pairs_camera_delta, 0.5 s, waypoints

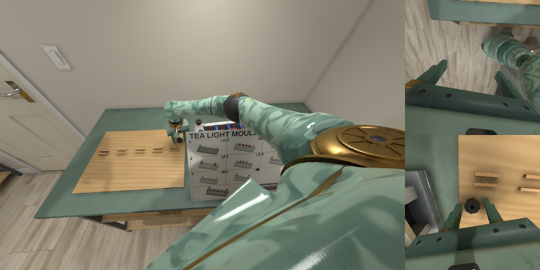R -128 26 750, -1 66 75, -93 26 -24, 50. L -417 185 197, 0 66 75, 99 9 -9, 110. Base. Head -37 49. Camera 1466, 0 -66 -75

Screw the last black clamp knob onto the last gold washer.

R: position x=+0 y=-12 z=-14 grip=-50 | L: position x=+0 y=+0 z=+0 | base forward=+0 left=+0 turn_left=+0.0 | head pan=+0.1 tilt=+0.0
